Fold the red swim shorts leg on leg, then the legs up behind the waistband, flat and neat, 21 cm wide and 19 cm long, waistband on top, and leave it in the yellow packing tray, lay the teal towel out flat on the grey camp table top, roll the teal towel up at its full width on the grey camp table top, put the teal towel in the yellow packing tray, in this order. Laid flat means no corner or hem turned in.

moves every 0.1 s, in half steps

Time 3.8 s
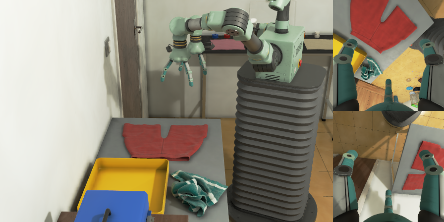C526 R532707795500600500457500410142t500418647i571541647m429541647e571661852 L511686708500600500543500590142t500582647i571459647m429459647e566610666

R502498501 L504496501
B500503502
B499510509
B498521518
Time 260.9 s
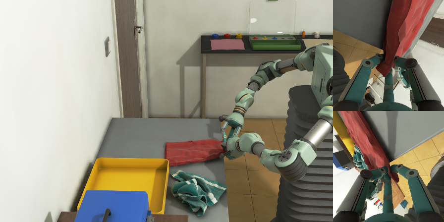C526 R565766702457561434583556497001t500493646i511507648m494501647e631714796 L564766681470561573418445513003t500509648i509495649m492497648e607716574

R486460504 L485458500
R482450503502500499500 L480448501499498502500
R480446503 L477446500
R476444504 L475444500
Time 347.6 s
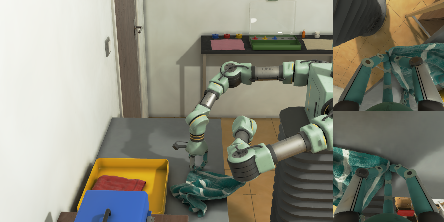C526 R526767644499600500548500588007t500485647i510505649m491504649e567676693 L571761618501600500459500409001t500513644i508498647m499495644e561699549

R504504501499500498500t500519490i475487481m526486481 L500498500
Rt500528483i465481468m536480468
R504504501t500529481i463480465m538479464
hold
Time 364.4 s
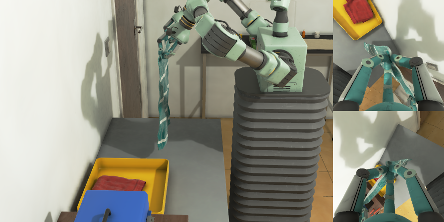C526 R499645723443582505582557493001t500489645i510503647m500505646e557594786 L494645671443582505418443507001t500514645i507498646m498496644e543608601

hold
hold
hold
hold
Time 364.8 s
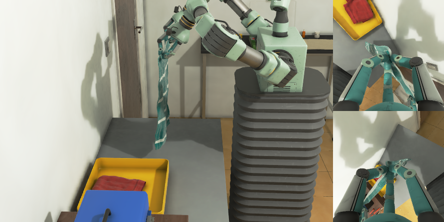C526 R499645723443582505582557493001t500489645i510503647m500505646e557594786 L494645671443582505418443507001t500514645i507498646m498496644e543608601

hold
hold
hold
hold
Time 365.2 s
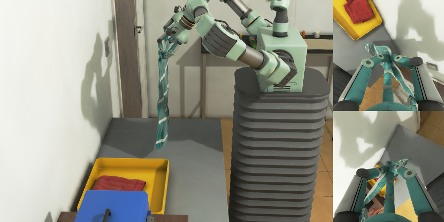C526 R499645723443582505582557493001t500489645i510503647m500505646e557594786 L494645671443582505418443507001t500514645i507498646m498496644e543608601

hold
hold
hold
hold
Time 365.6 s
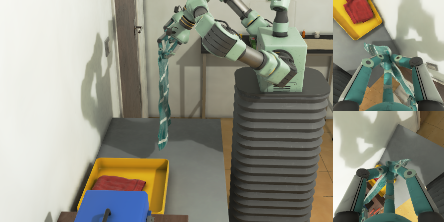C526 R499645723443582505582557493001t500489645i510503647m500505646e557594786 L494645671443582505418443507001t500514645i507498646m498496644e543608601

hold
R497498503 L497498503
R489498507501500502500 L489498507501500502500
R476498511 L480500510
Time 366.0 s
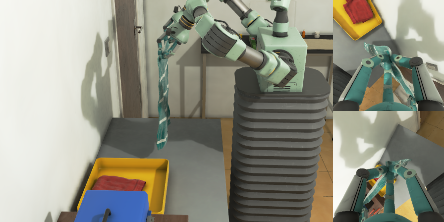C526 R498645724443582505582557493001t500489645i510503647m500505646e557595786 L493645671443582505418442506001t500514645i507498646m498496644e543608601

R467498515501498504500 L471500514501498504500
R457498518501498504500 L463500516501498504500
R451500519502496506500 L458502520502498506500
R449500518502498506500 L455502518502498506500
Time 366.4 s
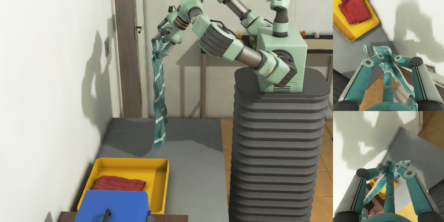C526 R490645726441581505581559495001t500489645i510503647m500505646e556597787 L486645674441581505419441505001t500514645i507498646m498496644e540609604

R449500518502498506500 L455502518502498506500
R451500517502498506500 L455504518502496506500
R451500517502496506500 L455504516502496506500
R451500517502496506500 L455504518502498506500
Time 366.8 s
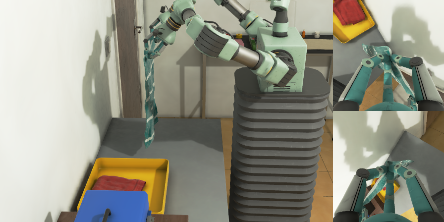C526 R481646729439579505579561497001t500489645i510503647m500505646e553600787 L478646677438579504421438503001t500514645i507498646m498496644e537611609

R449500518502498506500t500527482 L455504516502498506500
R449502518502498506500 L455506516502498506500
R450502516502498506500 L455506516502498506500
R450502516502498506500 L455506516502498506500
